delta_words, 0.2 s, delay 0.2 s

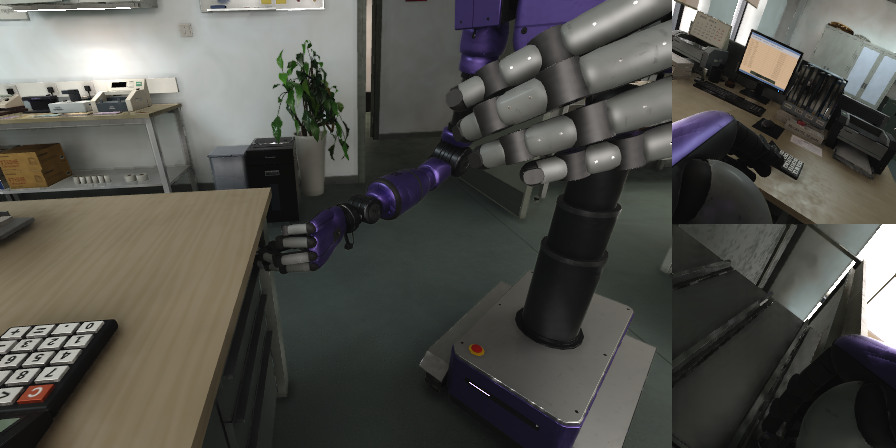R -211 460 767, -100 5 -7, 7 6 -100, 0, tips 29 68 217, 42 97 221, 10 81 213, -18 75 98, -39 73 90. L 197 46 385, -62 49 61, 73 7 68, 168, tips 26 18 216, 37 -182 218, 7 -183 219, -22 -184 213, -49 -181 180. Camera 1141, -1 44 90, 100 3 0

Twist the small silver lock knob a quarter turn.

R left 1 tipaway 0 open 18t498489500i500509499m501518504r500500506l502495505 L right 0
